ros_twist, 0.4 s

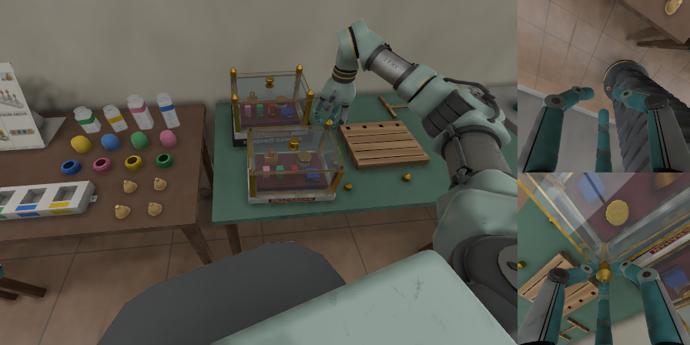R 547 -430 175, 0 0 -100, 99 12 0, 19, tips 0 -17 146, 16 9 146, -15 9 146. L 299 344 272, 0 0 -100, 67 -74 0, 34, tips 0 25 146, 21 -13 147, -22 -13 147. Base. Camera 93 -26 636, 58 -21 -79, -34 -94 0

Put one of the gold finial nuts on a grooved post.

right_twist: {linear: {x: 0.000, y: 0.002, z: 0.000}, angular: {x: 0.00, y: 0.00, z: 0.00}}
right_gripper: {position: 0.022}
right_thumb: {thumb_x: 0.000, thumb_y: -0.031, thumb_z: 0.012}
right_index: {index_x: 0.042, index_y: 0.019, index_z: 0.018}
right_middle: {middle_x: -0.039, middle_y: 0.025, middle_z: 0.020}
left_twist: {linear: {x: 0.000, y: 0.000, z: 0.000}, angular: {x: 0.00, y: 0.00, z: 0.00}}
left_gripper: {position: 0.034}
left_thumb: {thumb_x: 0.000, thumb_y: 0.000, thumb_z: 0.000}
left_index: {index_x: 0.000, index_y: 0.000, index_z: 0.000}
left_middle: {middle_x: 0.000, middle_y: 0.000, middle_z: 0.000}
cmd_vel: {linear: {x: 0.000, y: 0.000}, angular: {z: 0.000}}
